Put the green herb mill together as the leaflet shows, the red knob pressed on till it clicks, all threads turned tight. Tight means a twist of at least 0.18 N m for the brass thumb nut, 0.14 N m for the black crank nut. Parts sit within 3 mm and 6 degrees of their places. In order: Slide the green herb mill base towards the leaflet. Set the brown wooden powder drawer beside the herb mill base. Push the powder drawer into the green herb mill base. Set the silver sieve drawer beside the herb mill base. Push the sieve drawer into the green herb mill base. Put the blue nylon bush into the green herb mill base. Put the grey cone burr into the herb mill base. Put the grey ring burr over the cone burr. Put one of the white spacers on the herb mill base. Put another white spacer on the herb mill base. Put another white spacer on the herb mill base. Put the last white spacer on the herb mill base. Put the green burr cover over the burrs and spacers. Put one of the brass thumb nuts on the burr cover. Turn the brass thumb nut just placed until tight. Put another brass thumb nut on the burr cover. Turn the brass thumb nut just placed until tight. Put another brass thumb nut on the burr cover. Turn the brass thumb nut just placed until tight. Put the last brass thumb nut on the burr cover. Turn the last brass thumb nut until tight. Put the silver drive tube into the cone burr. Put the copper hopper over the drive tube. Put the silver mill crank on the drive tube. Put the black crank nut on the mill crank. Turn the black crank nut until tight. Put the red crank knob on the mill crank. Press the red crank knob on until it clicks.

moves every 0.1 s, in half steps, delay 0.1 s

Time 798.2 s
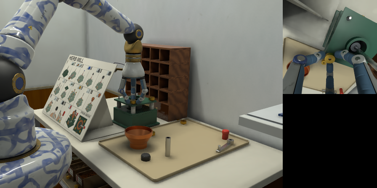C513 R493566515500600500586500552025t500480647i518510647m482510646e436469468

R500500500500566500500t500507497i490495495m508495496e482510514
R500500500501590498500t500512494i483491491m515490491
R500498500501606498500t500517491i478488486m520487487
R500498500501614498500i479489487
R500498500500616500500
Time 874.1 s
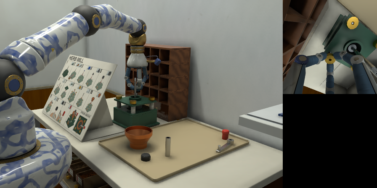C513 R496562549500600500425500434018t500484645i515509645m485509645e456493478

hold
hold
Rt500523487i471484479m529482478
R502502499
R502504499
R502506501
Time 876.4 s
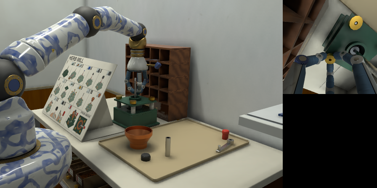C513 R496565549500600500425500434018t500484645i515509645m485509645e456494478

R501504498
R501506498
hold
R502504501
R502504499
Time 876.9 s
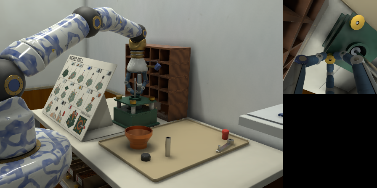C513 R496566549500600500425500434018t500484645i515509645m485509645e457494478

R502506499t500523487i471484479m529481477
hold
hold
R502504501
R500504500
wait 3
R502502501
R502500499
hold
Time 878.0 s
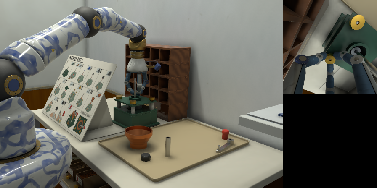C513 R496566549500600500425500434018t500484645i515509645m485509645e457495478

R501500498
R500498500
R500500500
R500502500
R500504500t500522487i472485480
R500506500
R501506498
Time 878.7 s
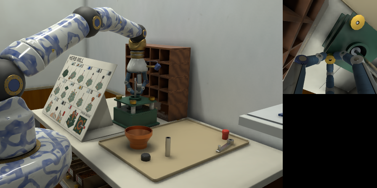C513 R496566549500600500425500434018t500484645i515509645m485509645e457494478

R501504498
R498502501t500523486i471484479
R499502502m530481476
R500500500
R499498502
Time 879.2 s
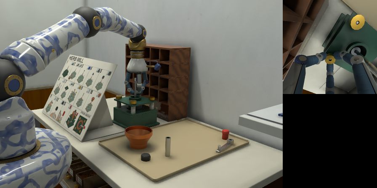C513 R496566549500600500425500434018t500484645i515509645m485509645e456494478

R501500504
R501502502t500524486i470484478
R499504502
R498504501
R498506501
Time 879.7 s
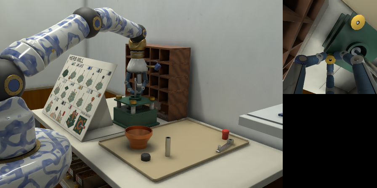C513 R496567549500600500425500434018t500484645i515510645m485509645e457495478

hold
hold
R500506500
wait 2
R498504499
R499504502
R501502502
R502500501
hold
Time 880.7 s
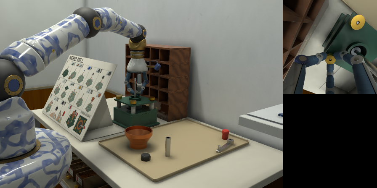C513 R496566549500600500425500434018t500484645i515510645m485509645e457495478

R504498499
R502498501
R500502500
R500504500
R500506500
hold
R502506499
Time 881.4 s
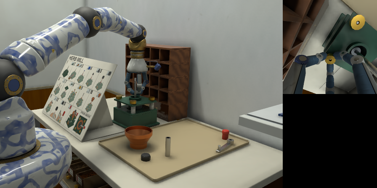C513 R496567549500600500425500434018t500484645i515510645m485509645e457495478

R503504497
R501502496
R503502495
R502500494
R499500498
R498502499t500524486i472483479m531482476
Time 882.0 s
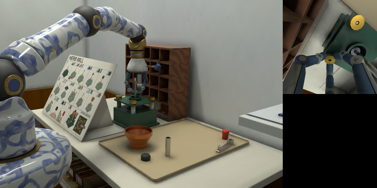C513 R496566549500600500425500434018t500483645i514509645m484509645e457494478

hold
R500504500
R501506498t500523487i472484480m530483477
hold
R499504496
R497502497
R499502498
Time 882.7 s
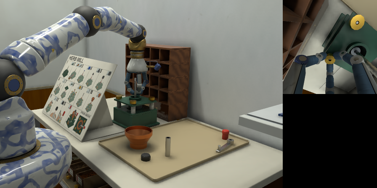C513 R496566549500600500425500434018t500483645i515509645m485509645e456494478

R500502500i473485481m529483478
R500504500
hold
R500506500
hold
R496504499
R496502501
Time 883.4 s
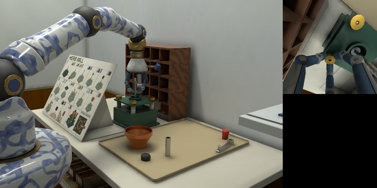C513 R496567549500600500425500434018t500483645i515509645m485509645e457494478

hold
R497500503
R498500501
R498502501t500522487i473485481m528484479
R498504501
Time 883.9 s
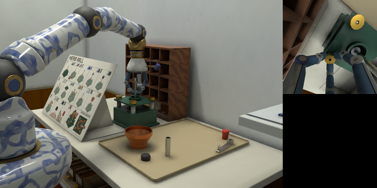C513 R496566549500600500425500434018t500483645i515509645m485509645e456494478

R498504499
R500506500
R498504501
R498502506t500523487i472485481m529483479
hold
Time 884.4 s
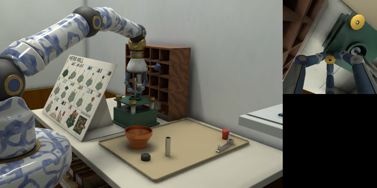C513 R496566549500600500425500434018t500483645i515509645m485509645e456494478

R498500506i471484480m529482478
R499498504
R499500502t500521487i472484480m527482479
R500502500
R499504502
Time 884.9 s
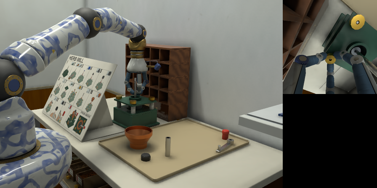C513 R496566549500600500425500434018t500484645i516509646m486510645e457495478

R499504502
R499504502t500522487i470484479m528481478
R501504502t500523487i470484478m529481477
R503502503
R501502502
R500502500
